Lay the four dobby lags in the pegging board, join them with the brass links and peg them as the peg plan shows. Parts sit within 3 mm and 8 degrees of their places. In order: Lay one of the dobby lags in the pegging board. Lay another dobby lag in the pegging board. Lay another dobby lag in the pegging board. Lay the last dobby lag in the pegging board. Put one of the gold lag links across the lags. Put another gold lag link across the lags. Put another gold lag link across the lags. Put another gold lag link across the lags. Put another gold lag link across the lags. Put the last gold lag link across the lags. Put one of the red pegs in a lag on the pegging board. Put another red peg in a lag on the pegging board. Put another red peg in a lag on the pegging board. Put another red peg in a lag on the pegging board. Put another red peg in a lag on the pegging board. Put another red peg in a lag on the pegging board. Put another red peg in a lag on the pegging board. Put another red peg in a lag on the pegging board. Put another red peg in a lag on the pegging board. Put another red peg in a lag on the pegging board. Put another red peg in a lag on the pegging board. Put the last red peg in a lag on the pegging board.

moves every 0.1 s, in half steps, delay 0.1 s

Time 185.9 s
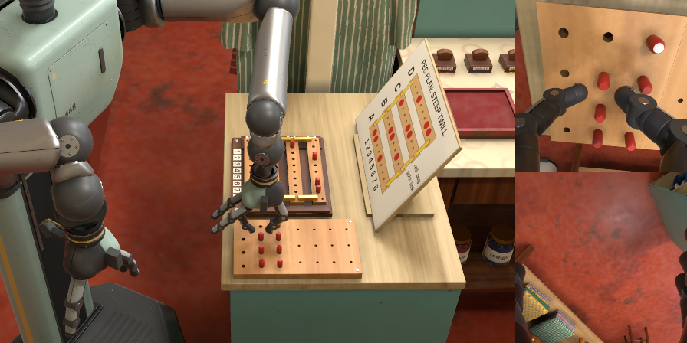C542 R434754455500600500544500590126t500425645i523574647m500574647r477574647e360676451 L502814551497600499600503503021t500520645i523397629m500481647r477397629e508711618

L500520503t500495500m500505500e497508486
L500516503m500505500
L500508503500500500500m500505500
Lt500495500m500505500
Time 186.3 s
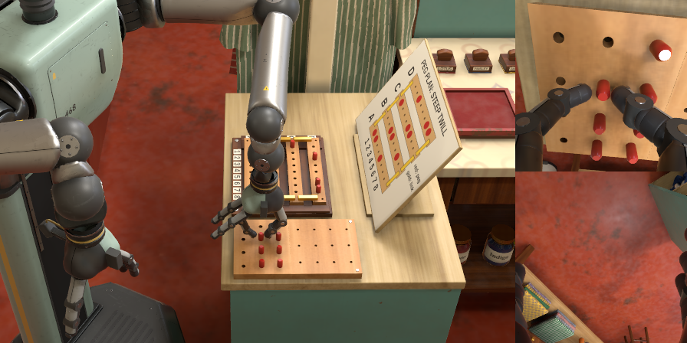C542 R434754455500600500544500590126t500425645i523574647m500574647r477574647e360676451 L502818551496600500600504502013t500516645i523397629m500486647r477397629e508712617

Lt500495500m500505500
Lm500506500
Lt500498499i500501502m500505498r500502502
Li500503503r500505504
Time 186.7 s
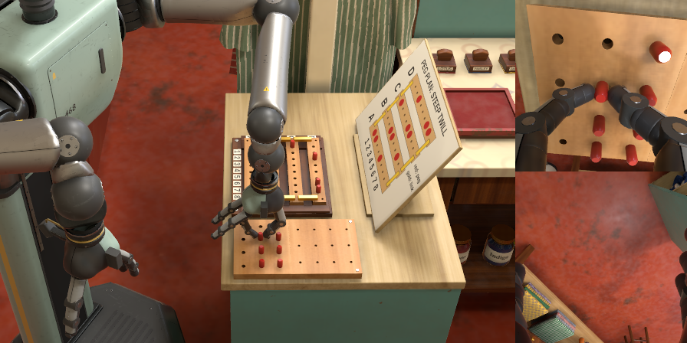C542 R434754455500600500544500590126t500425645i523574647m500574647r477574647e360676451 L502818551496600500600504502009t500514645i523397629m500488648r477397629e508712617

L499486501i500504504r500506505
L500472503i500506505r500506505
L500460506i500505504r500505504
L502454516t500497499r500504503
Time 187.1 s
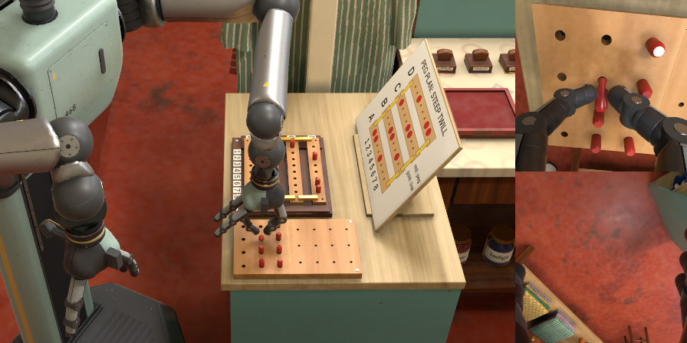C542 R434754455500600500544500590126t500425645i523574647m500574647r477574647e360676451 L502813551496600500600504502005t500514644i523403634m500491646r477404634e508709619

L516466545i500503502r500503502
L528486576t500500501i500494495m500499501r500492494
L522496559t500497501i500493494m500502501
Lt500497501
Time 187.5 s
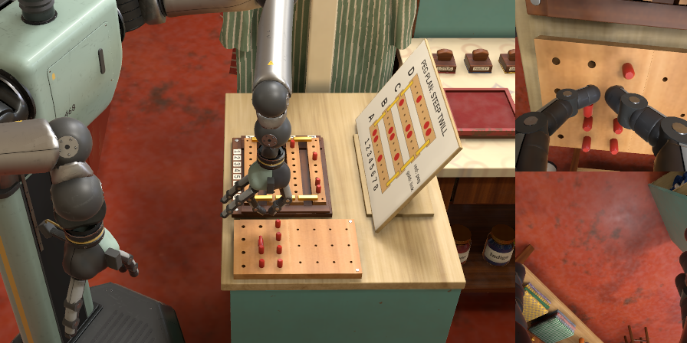C542 R434754455500600500544500590126t500425645i523574647m500574647r477574647e360676451 L507808563497600499600504503003t500512645i523401632m500491646r477399631e509706630

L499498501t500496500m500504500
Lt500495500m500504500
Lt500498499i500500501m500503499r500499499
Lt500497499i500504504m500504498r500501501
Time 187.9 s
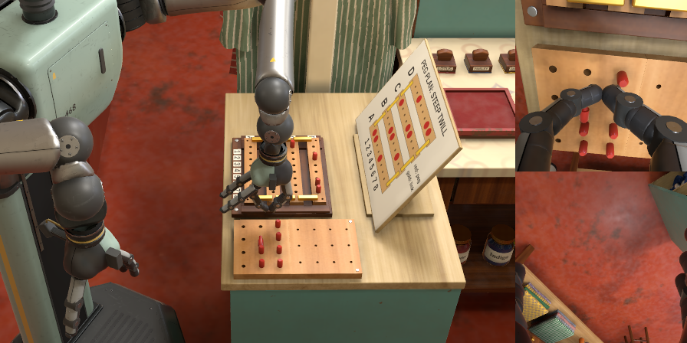C542 R434754455500600501544500590126t500425645i523574647m500574647r477574647e360676451 L507808562496600500600504502000t500509645i523397629m500494647r477399630e509706630

Lt500497499i500506505m500505498r500503502
L499498499t500497499i500504504r500502502
L494498480t500502499i500501500m500499499r500501500
L489500459t500508500i500496497m500491500r500497498
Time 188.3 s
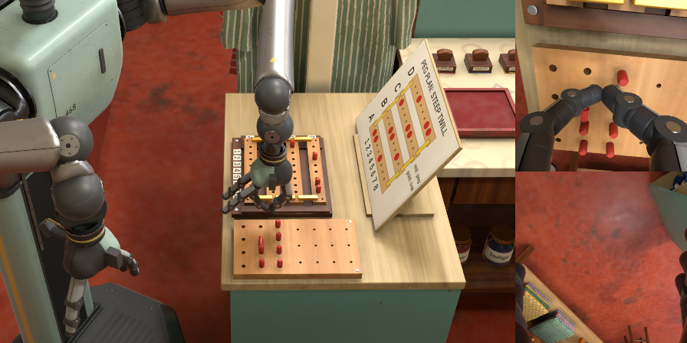C542 R434754455500600500544500590126t500425645i523574647m500574647r477574647e360676451 L506808561496600500600504503000t500509645i523402633m500494646r477401632e509706628

L484500438t500511500i500495496m500487500r500497497
L484500427t500510500
L484506433r500498498
L486516448
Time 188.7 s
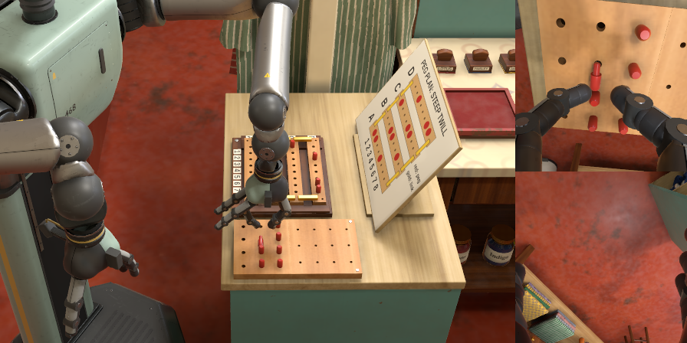C542 R434754455500600500544500590126t500425645i523574647m500574647r477574647e360676451 L503809546496600500600504502019t500519645i523397629m500482646r477398630e507708614

L492522471
L497522489
L499514499
hold
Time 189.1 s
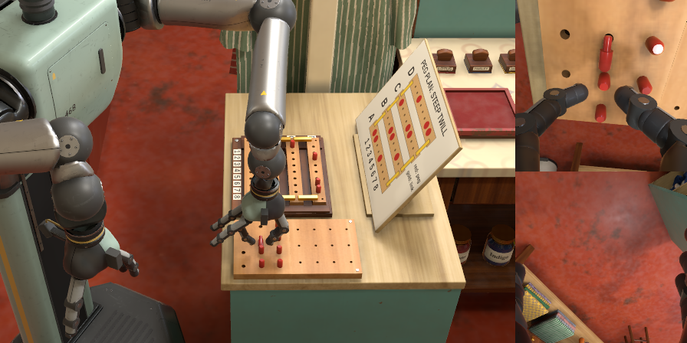C542 R434754455500600500544500590126t500425645i523574647m500574647r477574647e360676451 L502814541496600500600504503021t500520645i523397629m500481646r477398629e506712609

hold
L500506503
L500516503t500499500m500501500
L500520503t500496500m500505500
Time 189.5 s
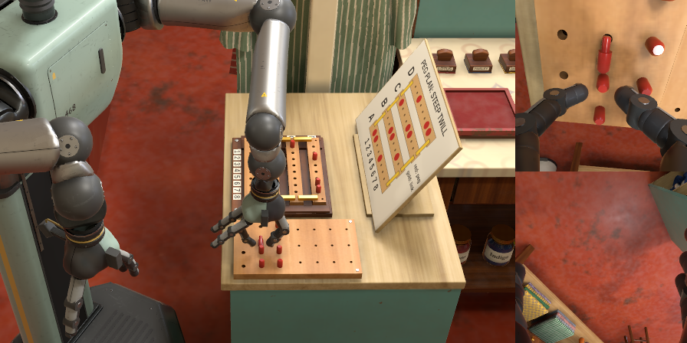C542 R434754455500600500544500590126t500425645i523574647m500574647r477574647e360676451 L502815541496600500600504502021t500520645i523397629m500481646r477398629e506713609

L499518501
L497510503t500496500m500505500
Lt500496500m500505500
L500498503t500496500m500505500
